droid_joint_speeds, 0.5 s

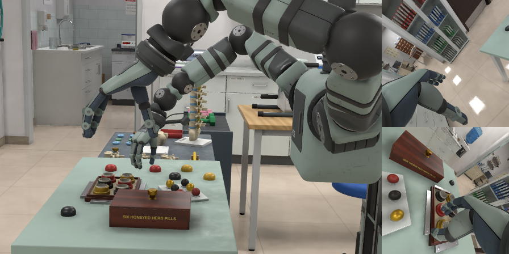R joints 136 47 8 97 2 -29 -86, 511 -309 76, -1 0 -100, 60 80 -1, 42, tips 13 12 104, 20 67 106, 6 67 106, -8 34 55. L joints 167 61 41 103 74 -15 -54, 467 377 309, 0 0 -100, -100 0 0, 81, tips 13 10 103, 18 -89 104, 3 -89 105, -11 -90 102. Torso joints 676. Base. Camera 329 1215 482, 3 -98 -19, -100 -4 3

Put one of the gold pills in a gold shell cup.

[0.43, 0.21, -0.31, 0.59, 0.14, 0.31, -0.17, 0.47, 0.000, 0.000, 0.000, 0.000, 0.000, 0.000, 0.000, 0.000, 0.000, 0.000, 0.000, 0.000, -0.01, 0.00, 0.00, 0.00, -0.01, 0.00, 0.00, 0.00, 0.000, 0.000, 0.000, 0.000, 0.000, 0.000, 0.000, 0.000, 0.000, 0.000, 0.000, 0.000, 0.002, 0.000, 0.000, 0.000]
